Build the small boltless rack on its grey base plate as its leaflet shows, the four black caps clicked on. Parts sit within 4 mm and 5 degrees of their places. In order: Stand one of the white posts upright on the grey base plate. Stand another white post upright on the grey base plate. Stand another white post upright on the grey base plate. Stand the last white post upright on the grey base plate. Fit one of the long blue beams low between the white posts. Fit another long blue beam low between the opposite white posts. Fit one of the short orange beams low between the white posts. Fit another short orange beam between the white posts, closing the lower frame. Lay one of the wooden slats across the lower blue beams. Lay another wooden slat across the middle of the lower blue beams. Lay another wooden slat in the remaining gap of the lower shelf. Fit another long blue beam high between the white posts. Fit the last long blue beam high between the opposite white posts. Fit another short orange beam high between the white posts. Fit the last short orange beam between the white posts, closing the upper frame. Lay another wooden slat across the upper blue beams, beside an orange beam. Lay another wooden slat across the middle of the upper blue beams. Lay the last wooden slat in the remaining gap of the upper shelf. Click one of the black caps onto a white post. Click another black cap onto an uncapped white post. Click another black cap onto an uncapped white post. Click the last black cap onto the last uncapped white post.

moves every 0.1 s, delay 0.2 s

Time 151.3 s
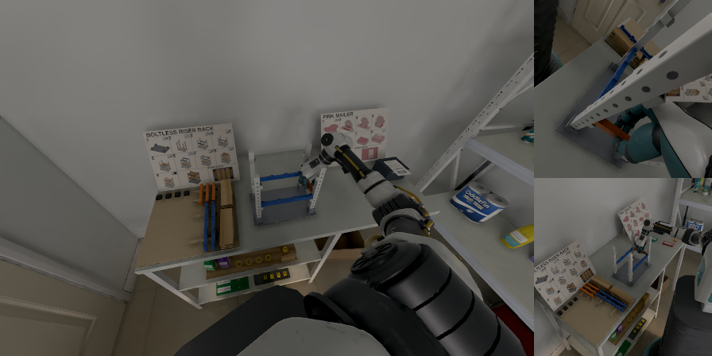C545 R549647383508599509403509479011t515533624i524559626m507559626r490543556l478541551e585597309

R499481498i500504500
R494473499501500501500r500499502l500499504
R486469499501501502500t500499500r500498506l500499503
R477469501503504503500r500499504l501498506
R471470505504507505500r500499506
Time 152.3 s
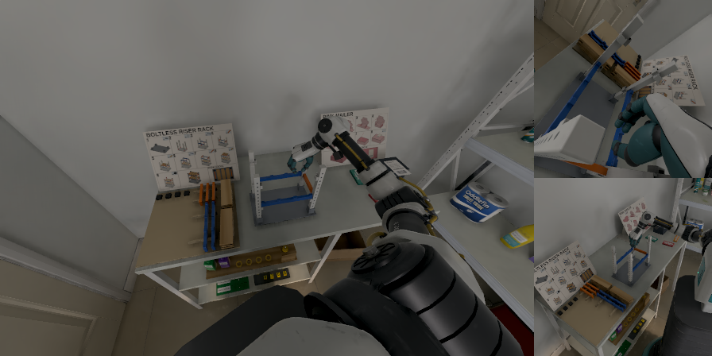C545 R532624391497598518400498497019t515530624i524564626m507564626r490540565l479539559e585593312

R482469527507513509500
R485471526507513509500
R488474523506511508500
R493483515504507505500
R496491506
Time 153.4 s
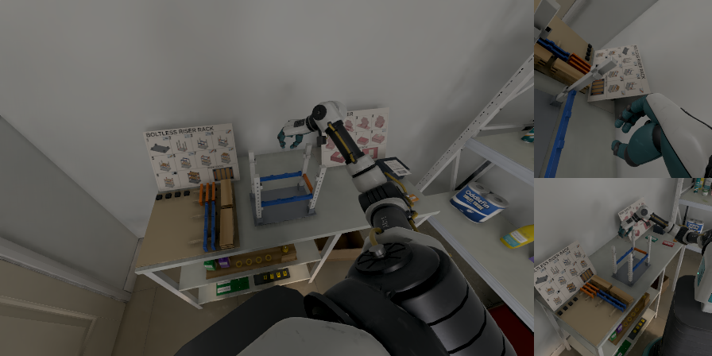C545 R524610405488594531403482517019t515530624i524564626m507564626r490540566l479539559e578594317

B504506544
B505507556
B506508566
B506509574
B506510577
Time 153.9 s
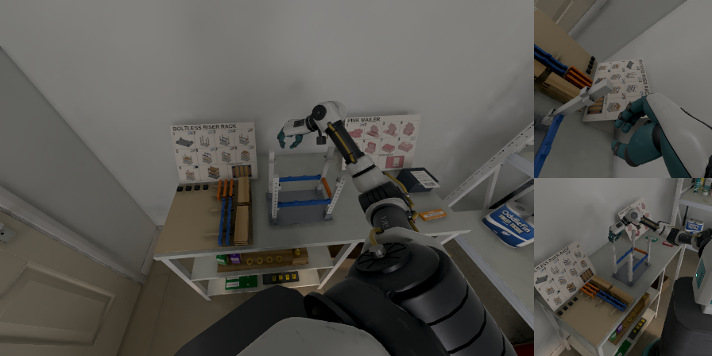C545 R524610404488594531403482517019t515530624i524564626m507564626r490540566l479539559e577594317

B505510577
B505510572
B505509565
B505507555
B503505543
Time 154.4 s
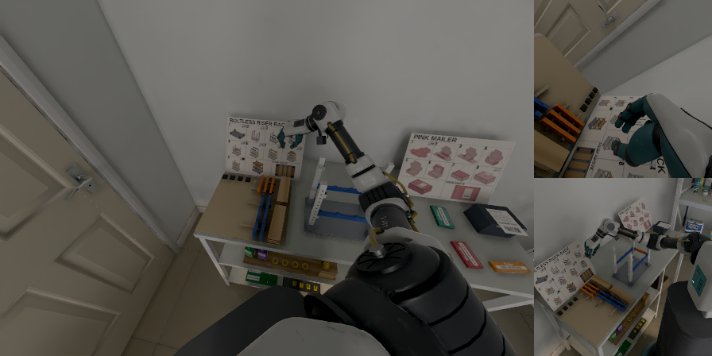C545 R524610404488594531403482517019t515530624i524564626m507564626r490540566l479539559e580594316

B502503528
B501502512
hold
hold
hold
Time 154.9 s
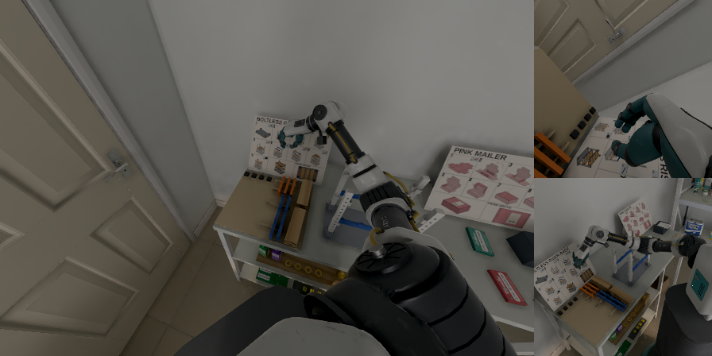C545 R524610404488594531403482517019t515530624i524564626m507564626r490540566l479539559e578594317

hold
hold
R492491487501500496500
R485484473502500491500
R479479458504500487500
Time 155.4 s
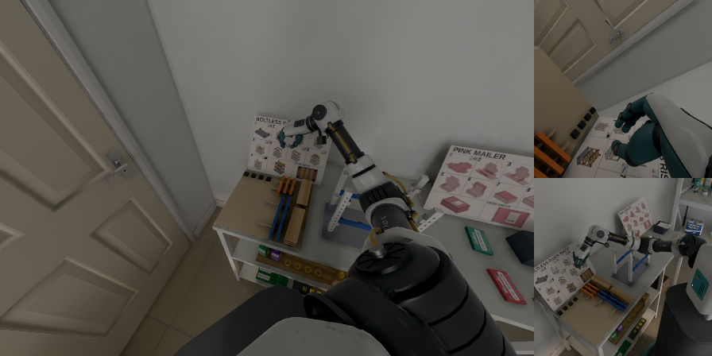C545 R524609404489595531403483517019t515530624i524564626m507564626r490540566l479539559e578594317

R476480451504501486500
R472489449504502486500
R471502456503504488500
R476524479498505490500
R484541505493506493500
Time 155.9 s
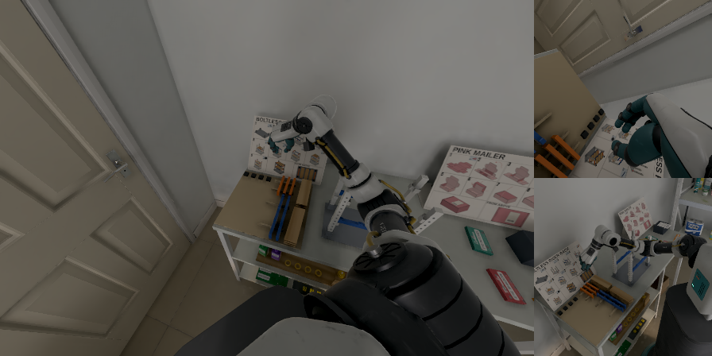C545 R512604382512592537402504520019t515530624i524564626m507564626r490540566l479539559e573602314

R495552525489505495500
R503553532489504496500
R511553533490504497500
R513551532492504498500
R515551530492504499500
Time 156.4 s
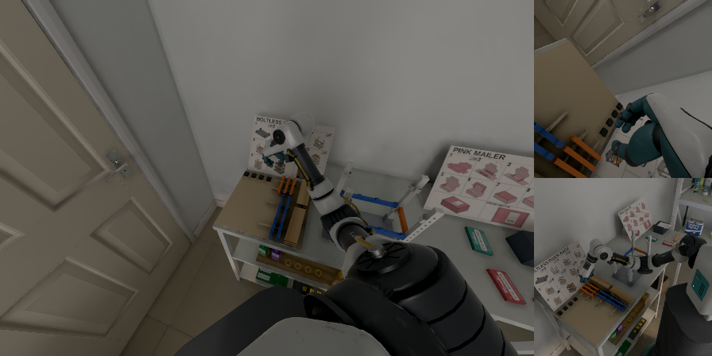C545 R513629393521596520405515526019t515530624i524564626m507564626r490540566l479539559e553612313

R515551528493504500500
R515550523494504500500
R513546518496503500500
R509539510498502500500
R505530504
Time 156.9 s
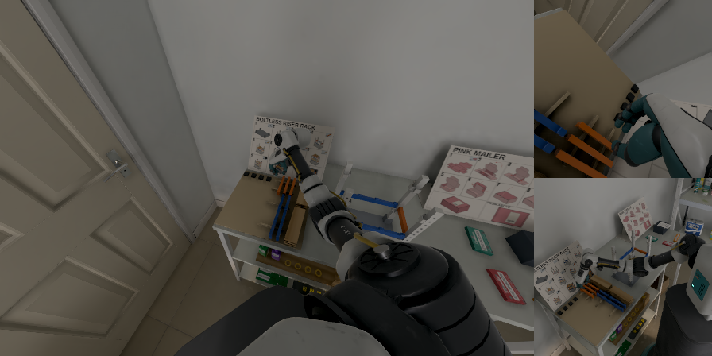C545 R519651403523597508406519529019t515530624i524564626m507564626r490540566l479539559e545609318

R502518500
hold
hold
hold
hold
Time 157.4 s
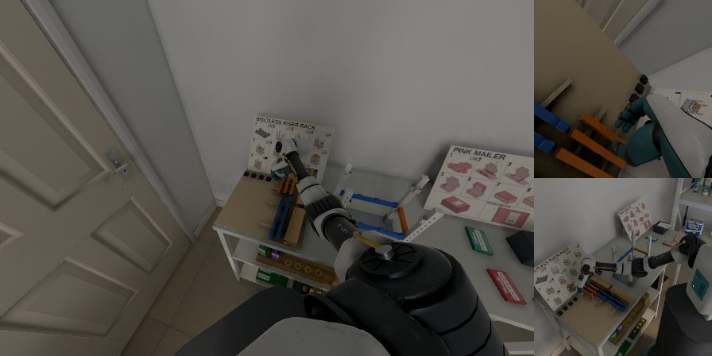C545 R520660405522597508407519530019t515530624i524564626m507564626r490540566l479539559e544609318

hold
R500498499
R500497499
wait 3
R499504498499500501500
R498510497
R498516496
R499516497
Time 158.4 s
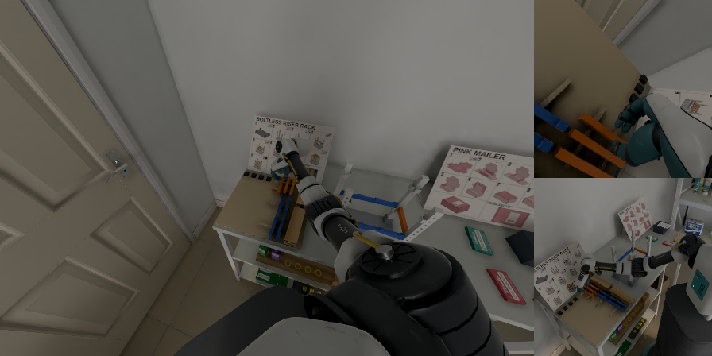C545 R520661405522597507406519530019t515530624i524564626m507564626r490540566l479539559e543608319

R500515498
R500512499t500504501i500494500m500494500
R500508498
R499504498t500505500i500494500m500494500
Rt500507499i499494499m500494499
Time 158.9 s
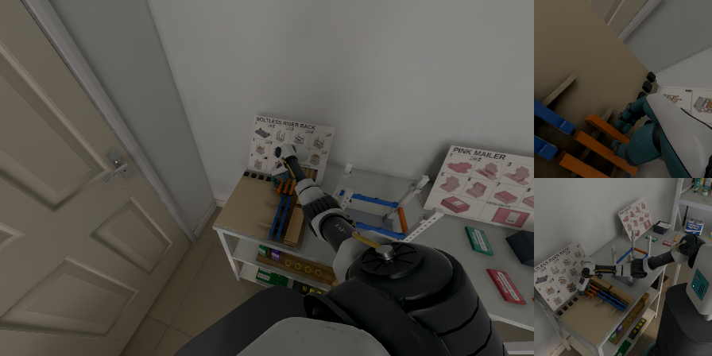C545 R520669404522597507406519530012t515532625i524560626m507559626r490540566l479539559e541609318

Rt500506498i499497499m500498499
Rt501512496i499496498m499496497r500500498l500501498
R500499499t502518493i498493497m499493496r500500497l501500497
Rt502519494i498492497m499492496l501500497
R500496499t502517494r500500497l501501498
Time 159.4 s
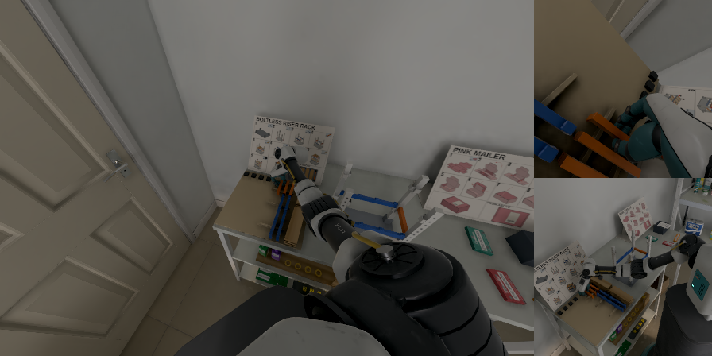C545 R519670404522597507406519530008t515535624i524558625m506558625r490540564l479539558e541609318

R500488498i499491497r500500497l500500498
R500476498500499500500l500500498
R499464497502497499500r500500497l500500498
R498458495503494498500
R495459491505489496500m500491496r499501497l500501498
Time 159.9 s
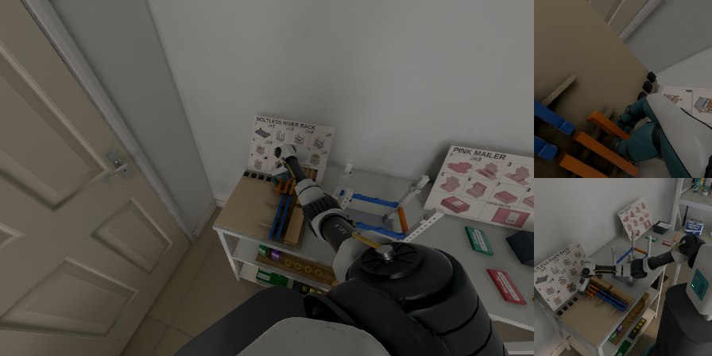C545 R519665404521597507406519529007t515536624i524558625m506558625r491540560l479540554e543609318

R493460489507484495500
R492464487509482494500
R493465486509481494500r500501499l500501499
R493466484509482494500
R493466483509482495500
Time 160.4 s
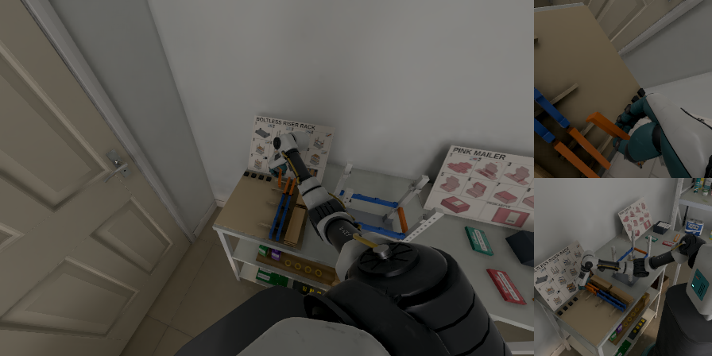C545 R517645401525593525403524508007t515536624i524558625m507558625r490541557l478541552e547612315

R492467482510482495500r500502499
R492468482509482494500
R493470482509484494500
R494474484507487495500
R496483489505492497500
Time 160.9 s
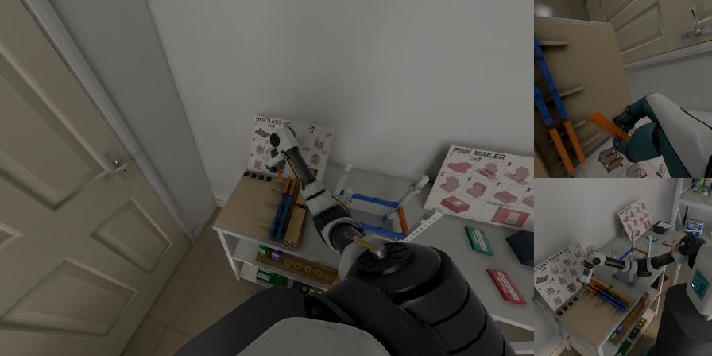C545 R513630394523586546407534484007t515536624i524558625m507558625r490543556l478542551e549614313

R498491495502496499500
hold
hold
hold
hold
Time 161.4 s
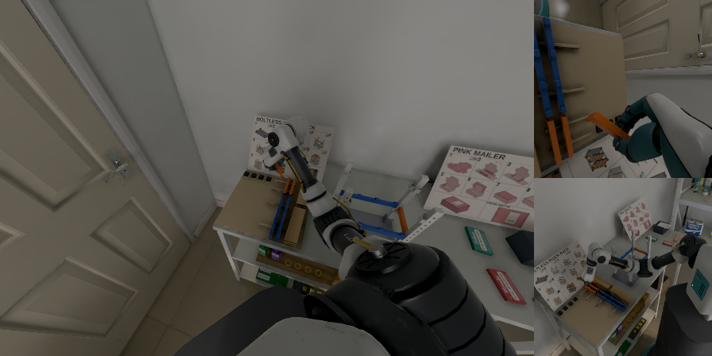C545 R513626392521583552409537479007t515536624i524558625m507558625r490543556l478542551e550614312

B499501496
B497503484
B493506466
B490509449
B487512438
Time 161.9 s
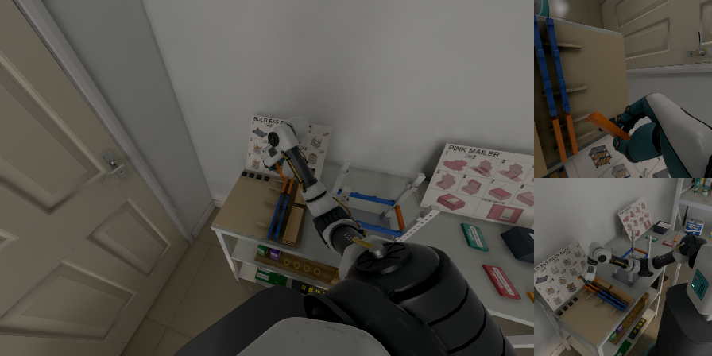C545 R513626391521583551409537479007t515536624i524558625m507558625r490543556l478542551e549614312

B486513432
B486513431
Rt503516495 B488511438
B490510448
B493507464
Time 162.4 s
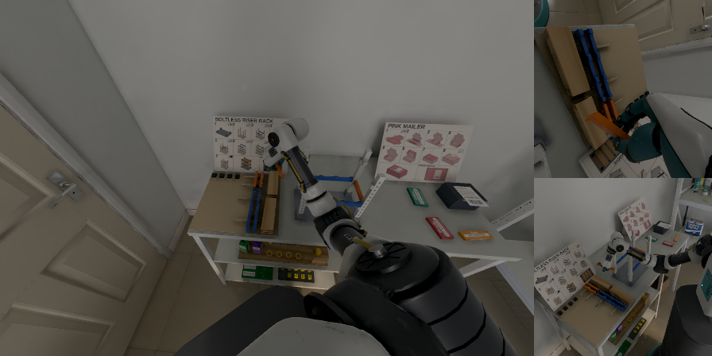C545 R512626392521583552409536479007t515535624i524558625m507558625r490543556l478542551e548614315

B496503482
hold
R499500501
hold
hold
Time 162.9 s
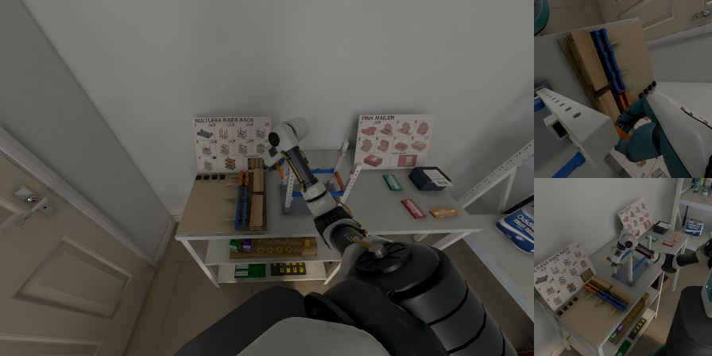C545 R513626392521583552409536479007t515535624i524558625m507558625r490543556l478542551e550614312

hold
hold
hold
hold
hold
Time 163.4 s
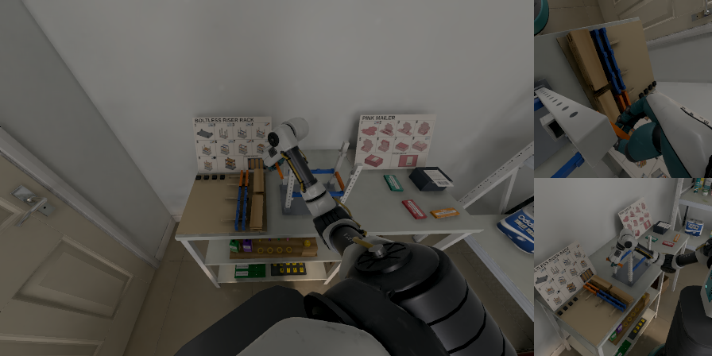C545 R513626392521583552409536479007t515535624i524558625m507558625r490543556l478542551e550614312

hold
hold
R500499498497501504500
R500500498494503508500
R501501498492504512500
R501500497491504514500
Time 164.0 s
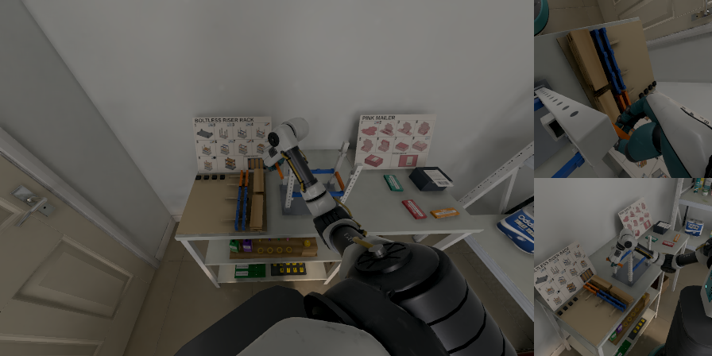C545 R513627391518586548407532479007t515535624i524558625m507558625r490543556l478542551e553613313

R502500496489505516500
R502500495488505516500
R502501495488506516500
R503502494488506515500
R504505493489506515500
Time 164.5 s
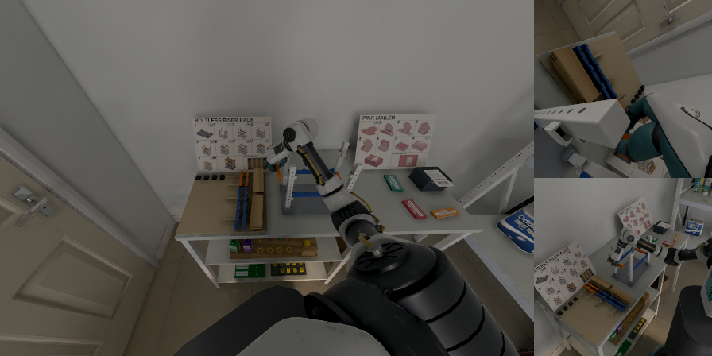C545 R512628389500595531401505484007t515535624i524558625m507558625r490543556l478542551e565608313

R506508493489505514500
R510516494490506513500
R514523495491506511500
R515527496494504507500
R512525498
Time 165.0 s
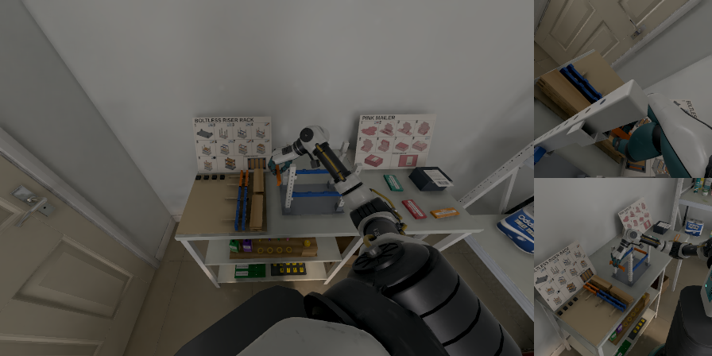C545 R515633387482597516402483493007t515535624i524558625m507557625r490543556l478542551e577603310

R506515499
hold
R500499499
hold
hold
